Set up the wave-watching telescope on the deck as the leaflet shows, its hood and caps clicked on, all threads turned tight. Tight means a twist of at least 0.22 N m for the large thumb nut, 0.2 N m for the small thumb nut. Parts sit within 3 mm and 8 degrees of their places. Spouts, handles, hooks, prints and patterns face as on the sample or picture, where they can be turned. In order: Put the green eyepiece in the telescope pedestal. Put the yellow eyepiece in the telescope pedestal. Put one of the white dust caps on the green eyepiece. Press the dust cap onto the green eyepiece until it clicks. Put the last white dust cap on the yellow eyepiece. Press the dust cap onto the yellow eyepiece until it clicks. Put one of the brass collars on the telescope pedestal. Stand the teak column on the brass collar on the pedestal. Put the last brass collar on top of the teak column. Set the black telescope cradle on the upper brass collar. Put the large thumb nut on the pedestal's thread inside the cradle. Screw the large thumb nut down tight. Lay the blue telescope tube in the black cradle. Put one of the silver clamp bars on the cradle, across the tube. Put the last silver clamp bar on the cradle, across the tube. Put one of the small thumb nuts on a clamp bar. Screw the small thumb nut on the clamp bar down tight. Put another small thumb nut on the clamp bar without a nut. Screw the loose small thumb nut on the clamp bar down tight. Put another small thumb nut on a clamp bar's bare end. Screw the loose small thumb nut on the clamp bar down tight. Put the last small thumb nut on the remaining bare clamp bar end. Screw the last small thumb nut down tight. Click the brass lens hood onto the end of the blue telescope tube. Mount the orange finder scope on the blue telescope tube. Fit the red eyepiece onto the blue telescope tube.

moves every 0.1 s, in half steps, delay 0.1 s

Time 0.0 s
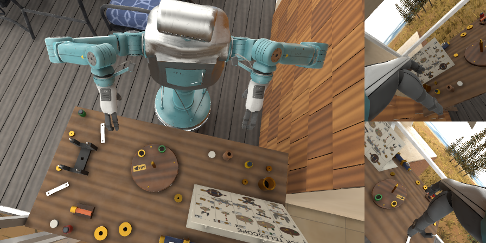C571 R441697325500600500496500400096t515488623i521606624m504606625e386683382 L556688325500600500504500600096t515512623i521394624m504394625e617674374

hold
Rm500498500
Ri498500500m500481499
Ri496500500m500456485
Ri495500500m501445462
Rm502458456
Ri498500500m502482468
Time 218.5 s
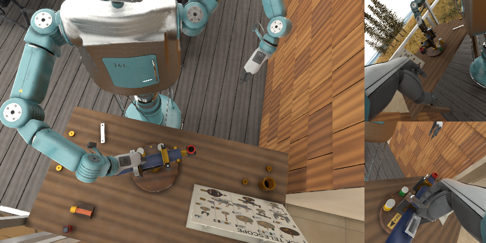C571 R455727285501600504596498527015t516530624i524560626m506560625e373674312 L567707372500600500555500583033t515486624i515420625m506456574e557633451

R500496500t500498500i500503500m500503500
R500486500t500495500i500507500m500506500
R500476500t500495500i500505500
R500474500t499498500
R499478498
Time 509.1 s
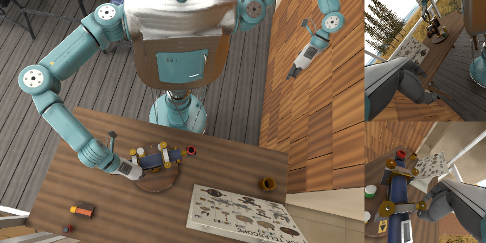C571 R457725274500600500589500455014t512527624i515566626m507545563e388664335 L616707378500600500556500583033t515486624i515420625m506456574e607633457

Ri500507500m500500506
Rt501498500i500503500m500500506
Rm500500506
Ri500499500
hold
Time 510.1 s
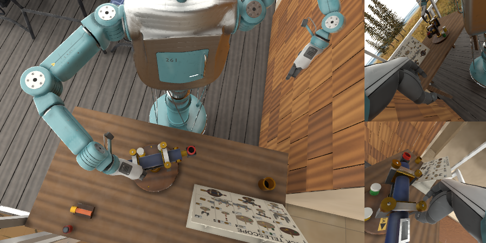C571 R457725275499600500595501470023t515520624i515573626m507544574e390665334 L616707378500600500556500583033t515486624i515420625m506456574e607633457

R502500499501402497500e577514452
R500500500499402498500
R500500500498402501500
R501500502499410503500
R502500499501422502500
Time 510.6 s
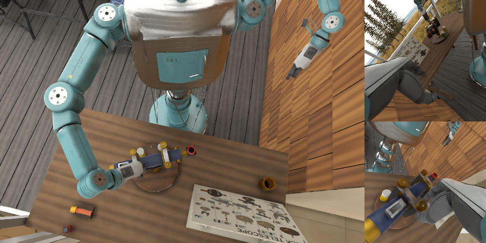C571 R457725275501600500586499551023t515520624i515573626m507544574e410669322 L616707378500600500556500583033t515486624i515420625m506456574e607633457

R500500500501446502500
R500498500499474503500
R497500499
hold
hold
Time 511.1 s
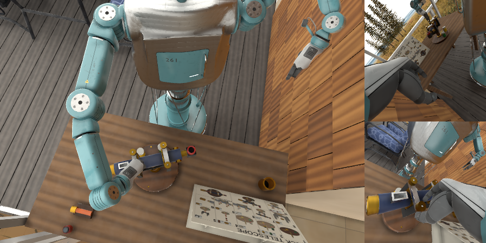C571 R458725275500600500559500581023t515520624i515573626m507544574e425668318 L616707378500600500556500583033t515486624i515420625m506456574e607633457

R500500500
R500500500500500500500
hold
hold
Rt500502500i500497500
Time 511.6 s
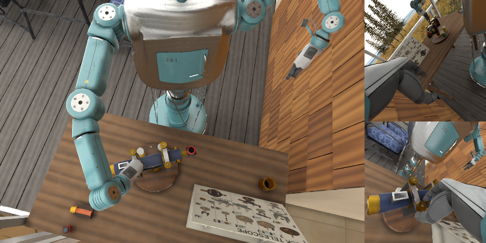C571 R458725275500600500559500581023t515520624i515573626m507544574e425668318 L616707378500600500556500583033t515486624i515420625m506456574e607633457

R500502500t500504500i500494500
R500504500t500504500
R500504500500502500500t500504500i500494500
Rt500504500i500494500
Ri500494500
R500498500500502500500t500504500i500499499
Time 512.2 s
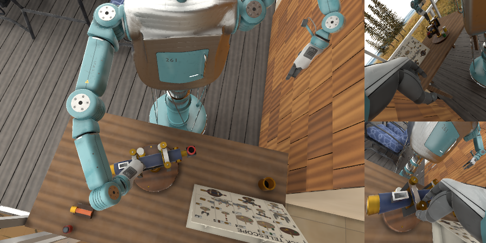C571 R458726275500600500560500580015t515525624i515566626m507544574e425669318 L616707378500600500556500583033t515486624i515420625m506456574e607633457

R500500500500508500500t500505499i501492498
R499500498500514500500t502520494i504478492m500500498e482494504
R498500501500522500500t503532487i506466484m500500497
R497498499500530500500t505536484i507463481m500500497
R497498499500534500500i506463481m500500497
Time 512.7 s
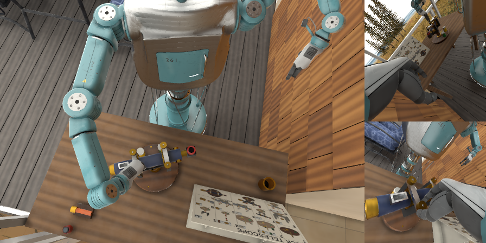C571 R458726275500600500567500574010t514528624i517563625m507544572e421668319 L616707378500600500556500583033t515486624i515420625m506456574e607633457

R499498498500534500500m500500497
R501498497499534498500t510535484m500500497
R499498498499534498500m500500497
R498498501500534500500
R498498501500534500500t512535484m500500497e460494518
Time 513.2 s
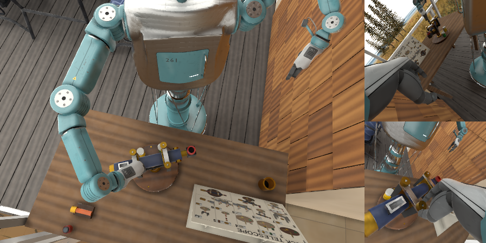C571 R458726275500600500586500552009t510529623i516562625m507544567e411669322 L616707378500600500556500583033t515486624i515420625m506456574e607633457

R498498501498536501500
R497498499498534501500t515535484i506465482m500500497
R496498500500526500500
R496498500500518500500t518535484i506466482m500501498
R497498499500514500500
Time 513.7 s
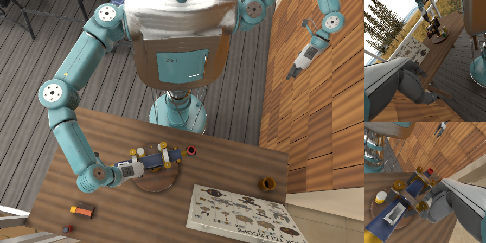C571 R458726275500600500596500527008t505530623i517561625m507544564e402669326 L616707378500600500556500583033t515486624i515420625m506456574e607633457

R497498499500514500500t521536484
R498500501500498500500
hold
Rt521536483
hold
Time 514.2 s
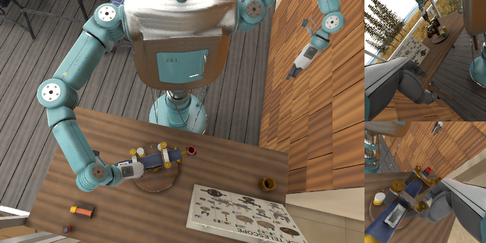C571 R458726275501600501597499524009t506529623i517561625m507545562e402669326 L616707378500600500556500583033t515486624i515420625m506456574e607633457

Rt522537483i506467483
hold
R498500501500510500500t523537482
R499500503500516500500
R498500510503518501500t509534485i507466482
R498500514503518501500
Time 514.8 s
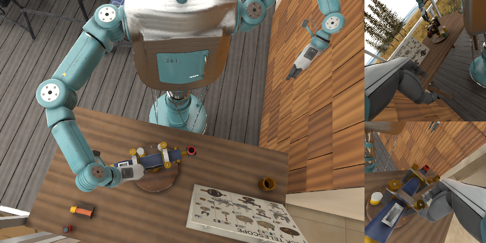C571 R458726273501600500598499517007t512530623i516560625m507545562e401669327 L616707377500600500556500583033t515486624i515420625m506456574e607633457

R498500514501514502500
hold
Rt516529487i507468482
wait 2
R494502511t509517495i503481492
Rt501502500i500498500
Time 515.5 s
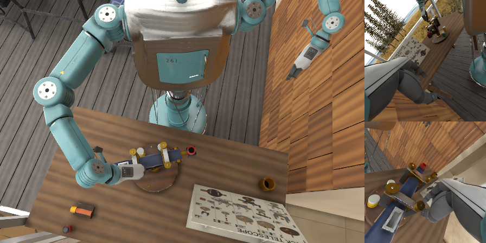C571 R459726273501600500600499509003t505534621i516558624m507545562e398669328 L616707377500600500556500583033t515486624i515420625m506456574e607633457

Rt500499500i500501500
R495500509t501499500i500501500
Rt502498500i500500499
R497498503t503498500i500500499
R499488503t507491501i500507499m500500502
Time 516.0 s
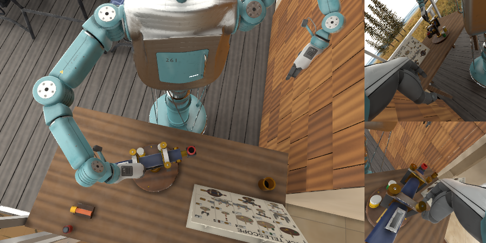C571 R458726275500600500600500509008t502531621i515563625m507545562e398669329 L616707378500600500556500583033t515486624i515420625m506456574e607633457

R499476503t512487503i500512500m500499507
R499474503t514488502i500511500m500499506
R500478500t508495502i500505501m499500506
Rt502500500m499500506
R500494500t499502500
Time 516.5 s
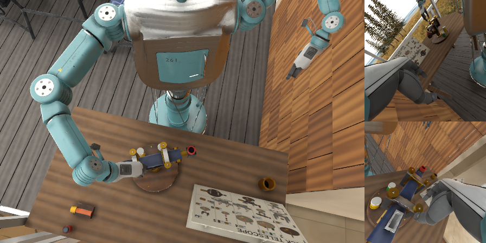C571 R458721275500600500600500510027t516518624i515575625m506544570e397667329 L616707378500600500556500583033t515486624i515420625m506456574e607633457

Rt499502500i500499500m500499503
hold
Rm500500501
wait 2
R505498502500508500500t500494500i500505500
R511494504500518500500t500493500i500507500
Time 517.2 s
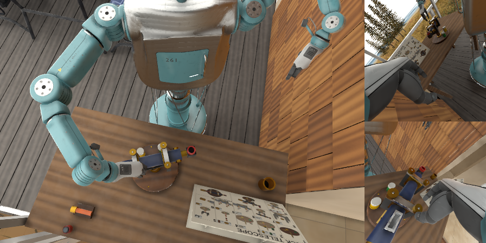C571 R458720275500600500600500509024t515520624i515574626m506544574e397666329 L616707378500600500556500583033t515486624i515420625m506456574e607633457

R519488507500528500500i500506500e483484510
R527484512500534500500
R541482519500536500500
R550480524500536500500
R555480524499538498500
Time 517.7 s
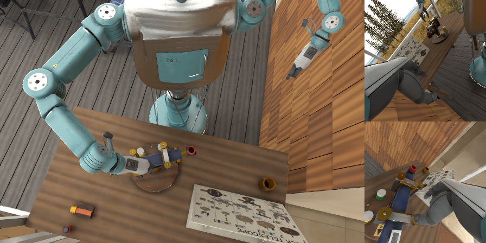C571 R465717278500600500598500482034t515513624i515581626m506544574e393663331 L616707378500600500556500583033t515486624i515420625m506456574e607633457

R557484525500538500500
R558488527502538499500
R560490526502538499500e519472485
R560492526499538498500
R560496526499538498500
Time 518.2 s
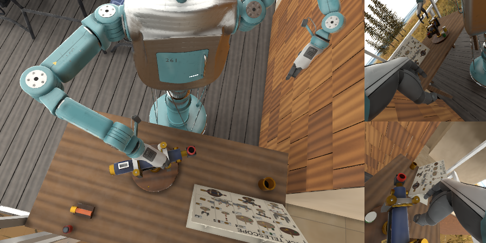C571 R480713285500600500587501451034t515513624i515581626m506544574e395657330 L616707378500600500556500583033t515486624i515420625m506456574e607633457

R558498527500538500500
R557502525500538500500
R559506524500538500500
R559510524502540499500
R558516527502540499500
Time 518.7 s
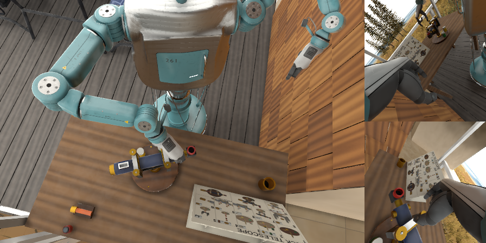C571 R495714291500600500566500425034t515513624i515581626m506544574e406655323 L616707378500600500556500583033t515486624i515420625m506456574e606633457

R557520525500538500500
R554526522499538498500
R548530520499538498500
R536532517500536500500
R525532513500532500500e558518493
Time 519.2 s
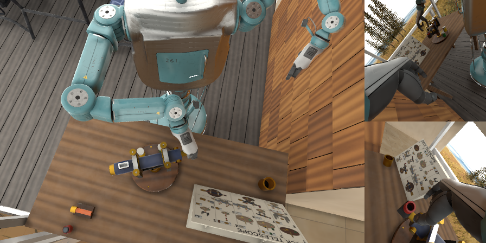C571 R509720297500600500537500407034t515513624i515581626m506544574e424660317 L616707378500600500556500583033t515486624i515420625m506456574e606633457

R514534507500524500500
R506530504
R500520500500504500500
R500508500
hold
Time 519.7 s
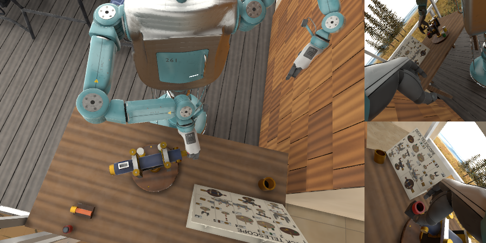C571 R511727298500600500524500403034t515513624i515581626m506544574e433665316 L616707378500600500556500583033t515486624i515420625m506456574e607633457

hold
hold
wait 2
R501516497
R500532496
R499542494
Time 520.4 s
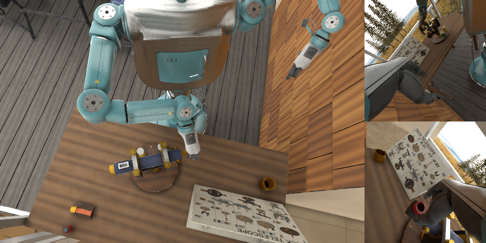C571 R511729298500600500524500403034t515513624i515581626m506544574e433666316 L616707378500600500556500583033t515486624i515420625m506456574e607633457

R499536494498500501500
R502524495
R501512493
R501504493
R501500493
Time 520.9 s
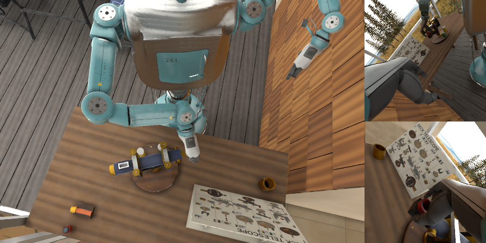C571 R511735297500600500524500403034t515513624i515581626m506544574e434670317 L616707378500600500556500583033t515486624i515420625m506456574e607633457

R503500492
R503500492
hold
hold
R499500498t501503500
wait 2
Rt500504500
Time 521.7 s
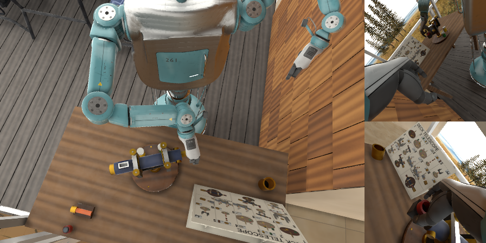C571 R512735295500600500524500403036t515511624i515581626m506544574e434670317 L616707378500600500556500583033t515486624i515420625m506456574e607633457

hold
Rt500505500
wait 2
R501500497t500505500
R502500495
R502500495
hold
R500500496t500506500
hold
Rt500507500
hold
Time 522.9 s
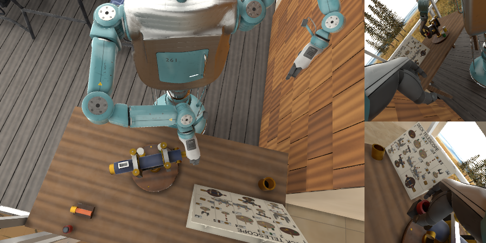C571 R512735295500600500524500403036t515512625i515581626m506544574e434670317 L616707378500600500556500583033t515486624i515420625m506456574e607633457

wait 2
R499498503t500508499
R497492508e499488498
R499474507
R499456503
R500452500t500504500
R500460500t500502500
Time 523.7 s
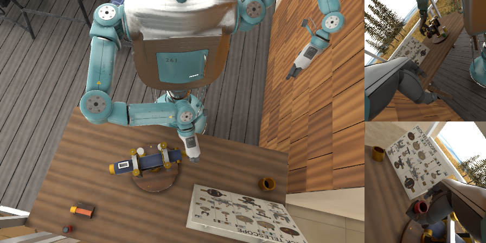C571 R512731296500600500524500403031t515516624i515581626m506544574e434667316 L616707378500600500556500583033t515486624i515420625m506456574e607633457

R500478500t501500500
Rt500496500
Rt500495500
hold
hold
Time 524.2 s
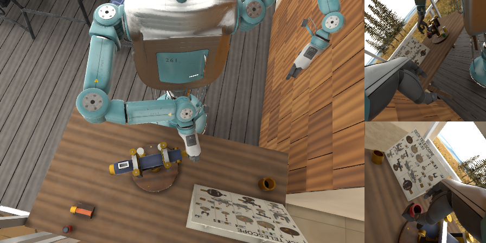C571 R512725296500600500524500403032t515516624i515581626m506544574e433664316 L616707378500600500556500583033t515486624i515420625m506456574e607633457

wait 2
Rt500498500i500501500
Rt500493501i502508501m500501511
Rt500485501i505517501m499513534
Rt500479499i507520499m499544547
Rt500481498i506515498m501558538
Ri504509498m502548517
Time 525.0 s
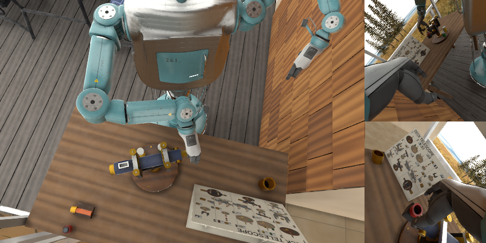C571 R512725296500600500524500403062t515500625i520597626m505556609e433664316 L616707378500600500556500583033t515486624i515420625m506456574e607633457

Rm501526502
hold
hold
R500498500t500505501i500495501m500496500
hold
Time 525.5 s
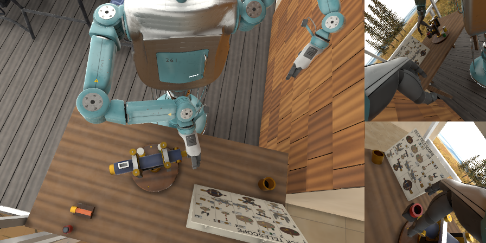C571 R512725296500600500524500403096t515488623i524606624m506606625e433664316 L616707378500600500556500583033t515486624i515420625m506456574e607633457

Rt500505501m500495500
Rt500511502i500499500m500497500
Rt500501501i501505499m500499500
Ri501504498
Rt500496499
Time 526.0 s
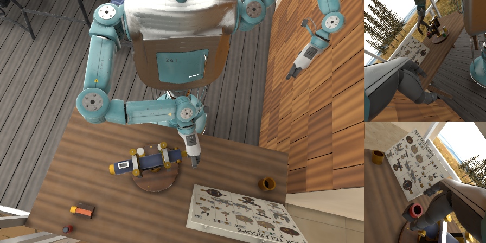C571 R512725296500600500524500403086t515497625i523596627m506600625e433664316 L616707378500600500556500583033t515486624i515420625m506456574e607633457

R500498491500504500500t500504500i500501499m500495500
R497494475500510500500t500509500i500496499
R494492452500516500500t500503500i500496498m500495500
R491494427500520500500t500502499m500495500e513492499
R489500413500520500500t500502500i500502499m500495500e517496499
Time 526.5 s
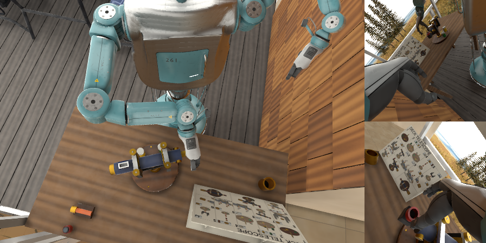C571 R511724291500600500518500402078t515501625i523592627m506595625e434664316 L616707378500600500556500583033t515486624i515420625m506456574e607633457

R488510409500520500500t500503500i500499500e520504500
R489516426500520500500t500508501i500494501m500496500e520510500
R494512452500518500500t500500499i500499500m501500500
R499508478500512500500t500507500i500498500m500496500
R499502492t501520499i500492500m500490499
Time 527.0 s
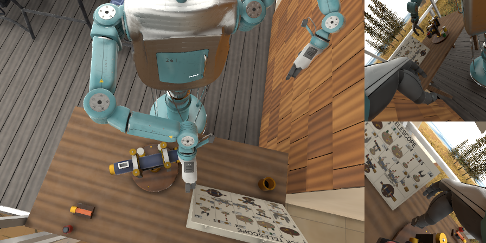C571 R509726272500600501500501400069t515505625i523589626m506590625e439665316 L616707378500600500556500583033t515486624i515420625m506456574e606633457

Rt500498500i500501500m500501500
hold
hold
Ri500502499
B500500501
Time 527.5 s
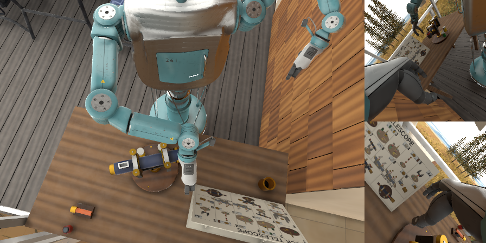C571 R508726271500600501498501400070t515505625i524590626m506590625e439665316 L616707378500600500556500583033t515486624i515420625m506456574e606633457

B502500507
B506500518
B510500532
B514500545
B517500555
